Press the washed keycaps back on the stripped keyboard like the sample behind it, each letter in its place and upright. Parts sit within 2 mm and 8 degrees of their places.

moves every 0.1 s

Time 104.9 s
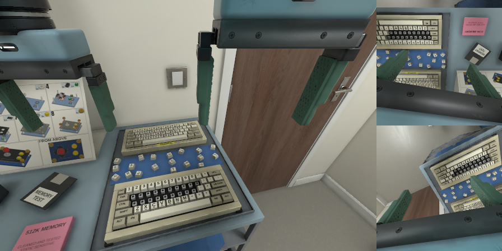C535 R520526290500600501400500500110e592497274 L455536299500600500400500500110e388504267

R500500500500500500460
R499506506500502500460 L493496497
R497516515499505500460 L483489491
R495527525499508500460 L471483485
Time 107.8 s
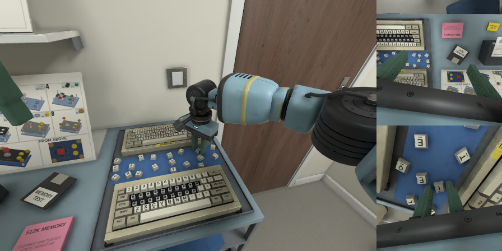C535 R510597351500600500424500565025e566535298 L435526289500600500400500500110e376508255

R500502500500500500484
R500501500
hold
hold
R500498500
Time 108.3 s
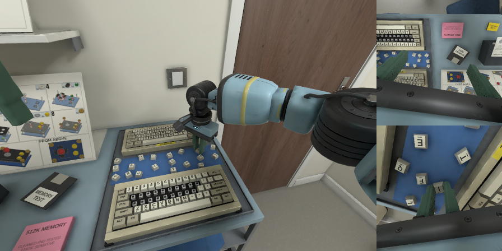C535 R510598351500600500424500565017e566535298 L435526289500600500400500500110e376508255

R500489500
R500479499500502500500
R498483493500512499500
R495493486500523499500
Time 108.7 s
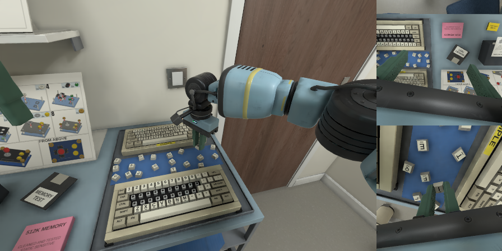C535 R510592350500600500429500571017e566532298 L435526289500600500400500500110e376508255

R493498479500534500500e507486497
R492497474500542500500
R492496471500545500500
R492498470500546500500
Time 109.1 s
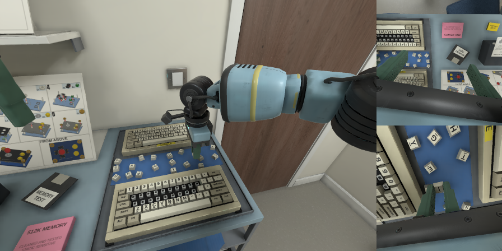C535 R506591338500600501488499599017e569526296 L435527289500600500400500500110e376508255

R491493470500548500500
R490489471499548500500e499476491
R490489471499549500500
R491492470500549500500
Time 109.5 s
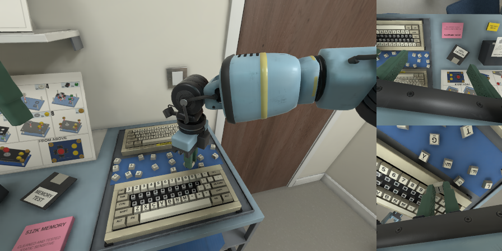C535 R502587326500600500549500587017e570516293 L435526289500600500400500500110e376508255

R491495469500549500500 L500499500
R491499470499548499500
R492503476499539499500e490483491
R495505484500527500500
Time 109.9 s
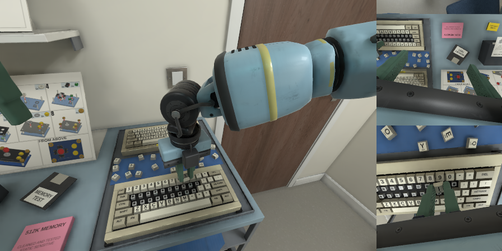C535 R498586313500600500595500533017e567507288 L435526289500600500400500500110e376508255

R497505491500515500500
R499502497500507500500
R500501499
hold
hold
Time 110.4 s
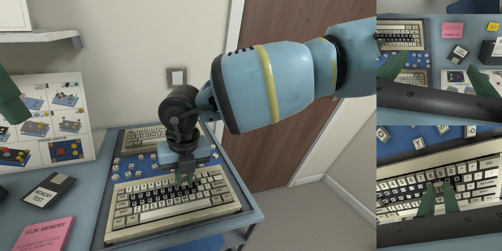C535 R498587311500600500597500523017e566506287 L435525289500600500400500500110e376508255

R499505500
R498510500500501500500
R499509500
R500505500500500500510
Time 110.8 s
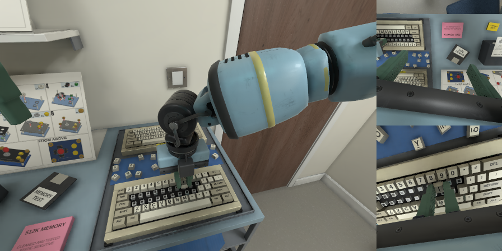C535 R497590311500600500598500522017e565507288 L435525289500600500400500500110e376508255

R500502500500500500504
R500500500
R500497500
R500496500500500500479
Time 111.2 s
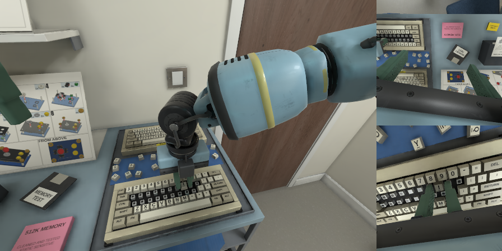C535 R497590311500600500598500522021e565507288 L435525289500600500400500500110e376508255

hold
hold
hold
hold
R500504500
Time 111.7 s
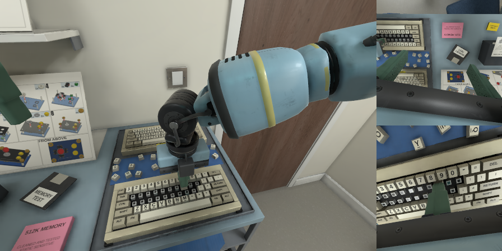C535 R497590311500600500598500522000e565507288 L435525289500600500400500500110e376508255

R500508500
R500510500
R500514500
R500515500
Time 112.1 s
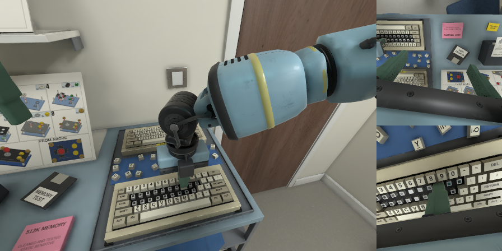C535 R497591312500600501598500522000e565508289 L435525289500600500400500500110e376508255

hold
hold
R500504500
R502495504499500500525
R514491523500502500500
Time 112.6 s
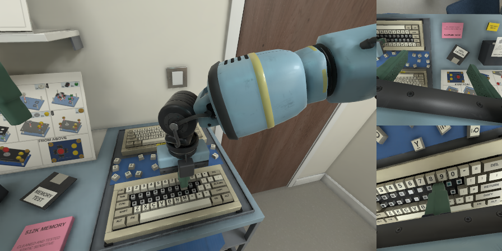C535 R497590311500600500598500522000e565507288 L435526289500600500400500500110e376508255

R528493543500505500500
R533503549500506500500e516513506
R528511543500505500500e508514507
R515509526500503500500
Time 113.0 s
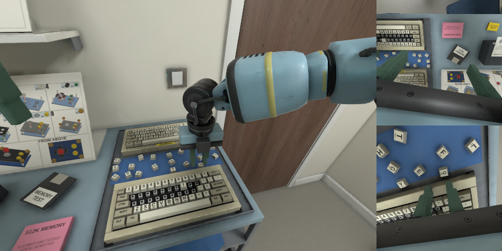C535 R509591331500600500599500515025e571513291 L435526289500600500400500500110e376508255

R505504510
hold
R500500500501500500500
hold
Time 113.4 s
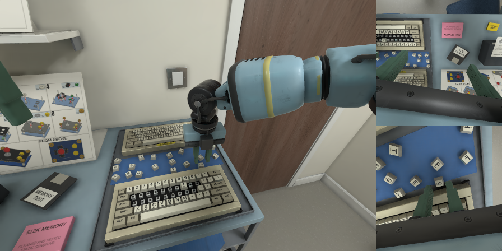C535 R511592333500600500599500514025e571514292 L435526289500600500400500500110e376508255

hold
R500507500
R500514499500501500500
R500515499
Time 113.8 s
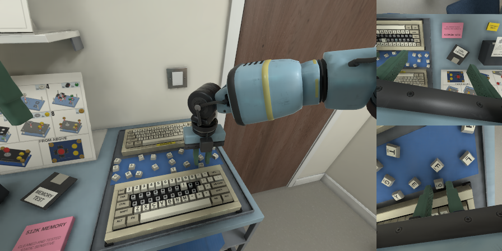C535 R511594333500600500599500513025e571515292 L435526289500600500400500500110e376508255

R500511500
R500507500
R500503500500500500485
hold
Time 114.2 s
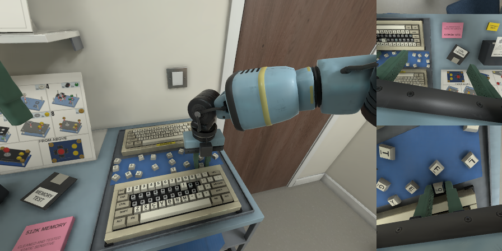C535 R511598333500600500599500513017e571517293 L435526289500600500400500500110e376508255

hold
hold
R500498500
R500487500
R498475499500498500500
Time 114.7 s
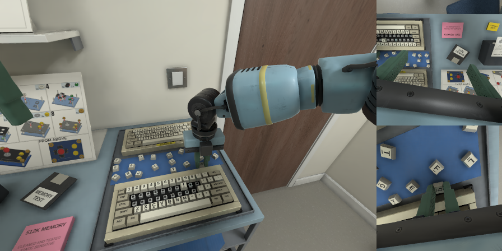C535 R511597333500600500599500513017e571516292 L435526289500600500400500500110e376508255

R487476492500487500500
R475484484500474500500
R461491475500460500500
R451495469500450500500e471503502
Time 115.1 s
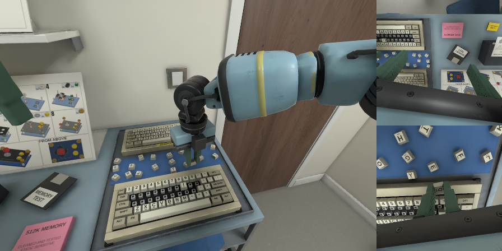C535 R503588328500600501592500539017e566514292 L435526289500600500400500500110e376508255

R448497467500446500500e465505502
R447499467500445501500e465508501
R447500467499445501500
R449501467499447500500
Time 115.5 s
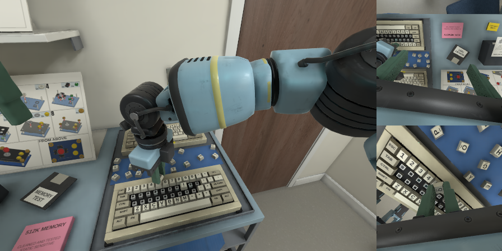C535 R481587314500600500534500594017e550517292 L435526289500600500400500500110e376508255

R461503475500459501500
R474506483500473501500
R487504492500485501500e490512502
R495502497500494500500e498511503
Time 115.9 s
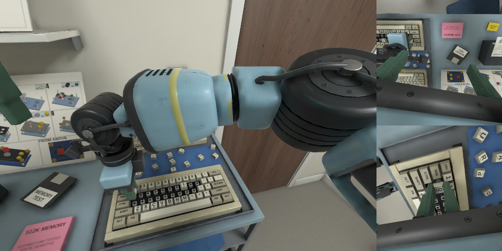C535 R465589304500600500478500598017e540522292 L435526289500600500400500500110e376508255

hold
R500501500500500500500
hold
hold
R500503500
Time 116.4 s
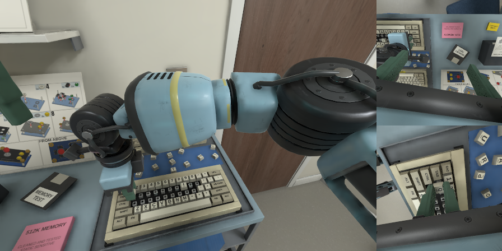C535 R465589304500600500477500597017e540524292 L435526289500600500400500500110e376508255

R500506500
R500506500
R500504500501501500510
R500501500501501500504
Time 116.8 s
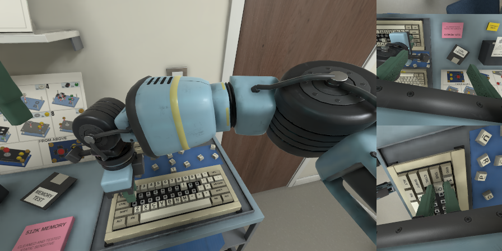C535 R465591304500600500478500598025e540525293 L435526289500600500400500500110e376508255

R500500500500500500500
R500498501
R500496500
hold
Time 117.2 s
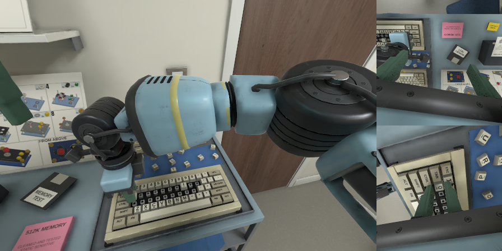C535 R465590304500600500478500598021e540524292 L435526289500600500400500500110e376508255

hold
R500500500500500500479
hold
hold
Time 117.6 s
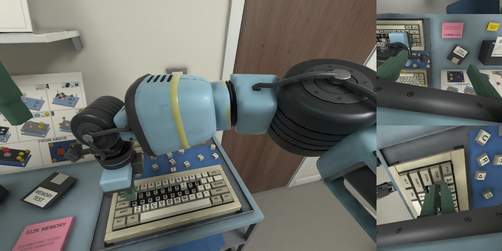C535 R465590304500600501478499598001e540524292 L435526289500600500400500500110e376508255

hold
R500501500
R500504500
R500508500
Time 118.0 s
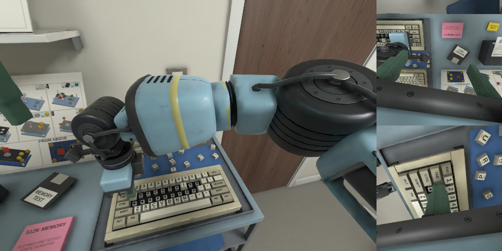C535 R465591304500600501478499598000e540525293 L435526289500600500400500500110e376508255

R500511500
R501514500
R501515500
hold
hold
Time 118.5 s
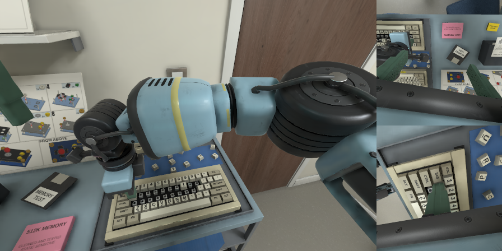C535 R464591304499600501478499598000e540525293 L435526289500600500400500500110e376508255

R500504500
R502495502499499499525
R510491509500497499500
R520491517500494500500
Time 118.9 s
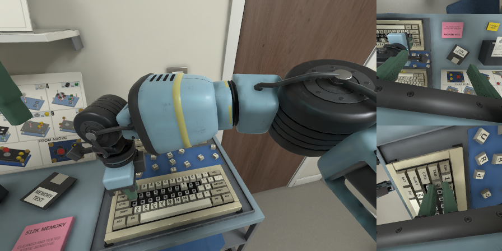C535 R467589305500600501476500597021e542524293 L435526289500600500400500500110e376508255

R531495525500491500500
R539499532500489500500
R542502536500488500500
R543504536500488500500
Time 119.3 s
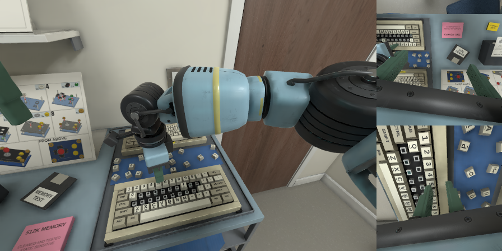C535 R482588318500600501461500592025e555526296 L435526289500600500400500500110e376508255

R543507535500488500500
R542510534500488500500
R542509535500488500500e525506501
R540506534500489500500e523505499
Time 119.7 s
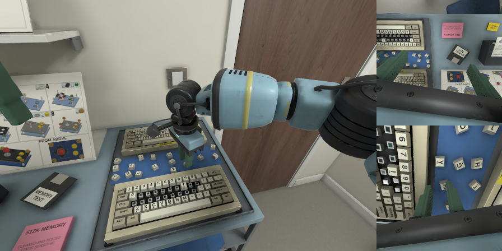C535 R501592334500600500445500584025e568530297 L435526289500600500400500500110e376508255

R531502526500491500500
R520502517500494499500
R510501509
R504501504501499500500
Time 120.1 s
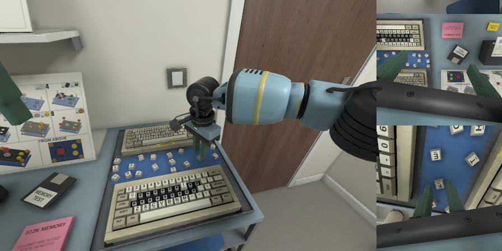C535 R511593342500600500437500578025e573532297 L435526289500600500400500500110e376508255

hold
hold
hold
hold
R500505500
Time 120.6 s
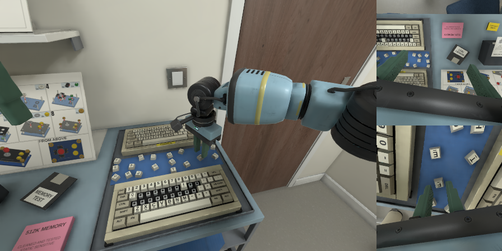C535 R511593342500600501437499578025e574532297 L435526289500600500400500500110e376508255

R500511500
R501512500
R500509500
R500506500
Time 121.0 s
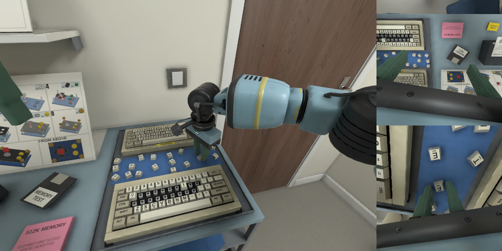C535 R511597342500600501437499578025e574534297 L435526289500600500400500500110e376508255

R500503500499501500485
R500501500
R500500500500500500500
hold
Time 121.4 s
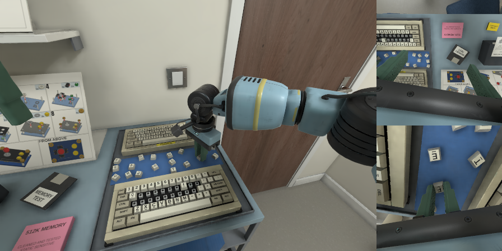C535 R511598342500600500437500578017e573535298 L435526289500600500400500500110e376508255

R500498500
R500489500
R499480498500498500500
R492484489500491500500
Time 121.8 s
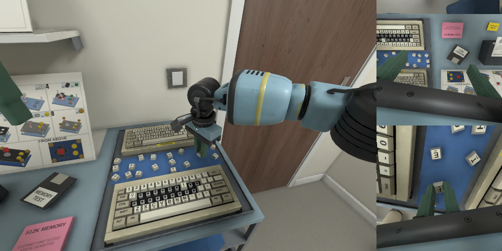C535 R511593342500600500437500577017e574532297 L435526289500600500400500500110e376508255

R483492479500483500500
R475492467500474500500
R469488459500466500500
R466490455500463500500
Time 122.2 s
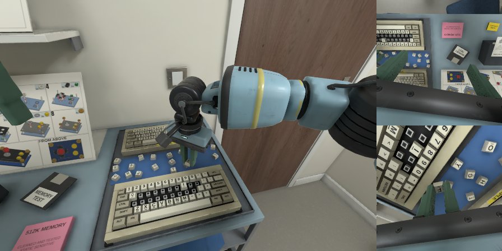C535 R499588326500600501409500542017e571530297 L435526289500600500400500500110e376508255

R465493454499463500500e479494500
R465497454499463500500e477493499
R467499457499465500500e476499500
R475503466499473500500e481502500
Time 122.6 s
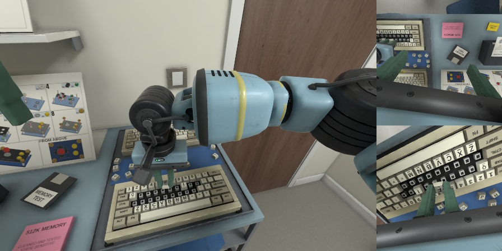C535 R486587309501600501400501495017e562528297 L435526289500600500400500500110e376508255

R484505478500483501500e488502500
R492505489500491500500e494502500
R496502496500496500500e496504501
R498501499e500501500
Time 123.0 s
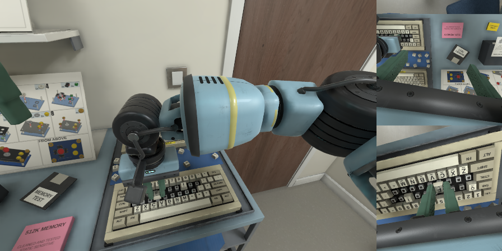C535 R481589303500600501403500477017e557529297 L435526289500600500400500500110e376508255

hold
hold
hold
R500503500
R500506501
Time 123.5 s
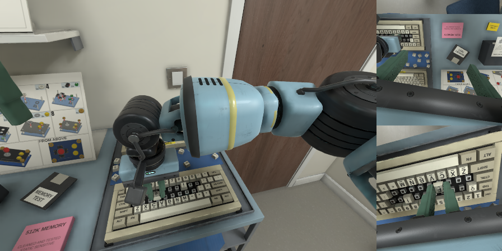C535 R481590303500600501403500477017e557529297 L435526289500600500400500500110e376508255

R500506500
R500503500500501500510
R500501500500501500504
hold
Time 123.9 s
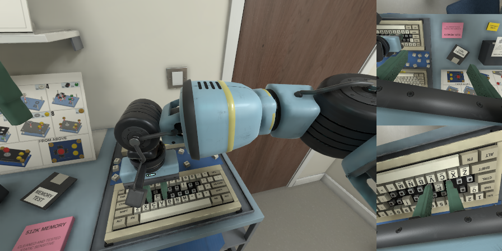C535 R481591303500600501402500478026e557530297 L435526289500600500400500500110e376508255

hold
hold
R500498500
R500497500500500500479
R500497500
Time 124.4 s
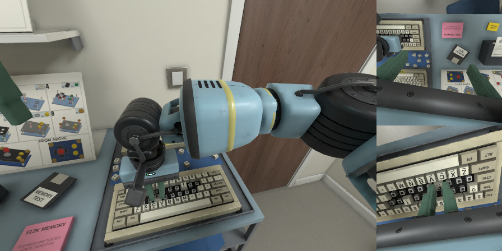C535 R481590303500600501402500478007e557529297 L435526289500600500400500500110e376508255

hold
hold
R500501500
R500504500
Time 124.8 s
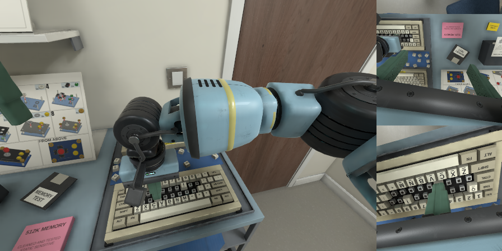C535 R481590303500600501402500478000e557529297 L435526289500600500400500500110e376508255

R500508500
R500511499
R500514499
R501515499
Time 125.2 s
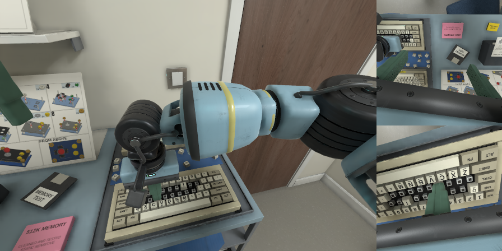C535 R481591303500600501402500478000e557530298 L435526289500600500400500500110e376508255

hold
hold
R500504500
R502495502499501499525
R509491511500512500500
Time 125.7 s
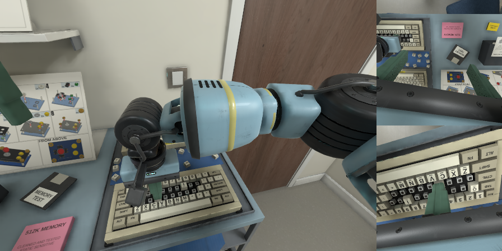C535 R482590304500600501402500481005e558530297 L435526289500600500400500500110e376508255

R518491523500525500500
R528496535500538500500
R535499545500548500500e525497499
R538503549500552500500e524497498
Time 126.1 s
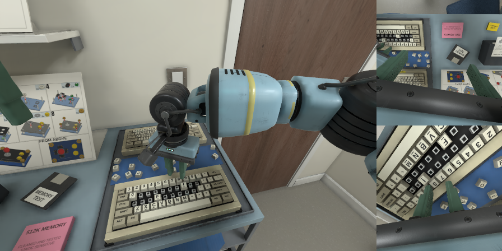C535 R494588320500600500409500541025e566528297 L435526289500600500400500500110e376508255

R538506549500553500500
R538509548500553500500
R537508549501553500500
R537507549501553500500
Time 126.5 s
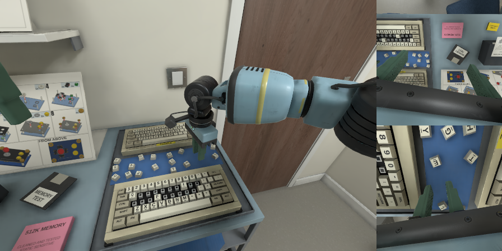C535 R511591341500600500467500594025e573530297 L435525289500600500400500500110e376508255

R536504547500550500500
R529503536500539499500
R518502524501526499500
R509500512501514500500
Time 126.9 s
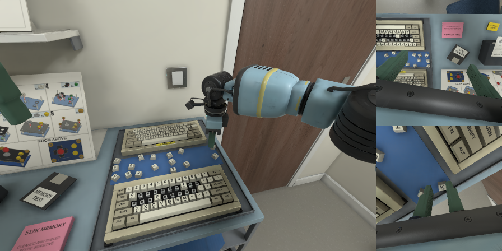C535 R522592355500600500518500598025e573533297 L435525289500600500400500500110e376508255

R504500505501505500500
R501500501500501500500
hold
R499500500
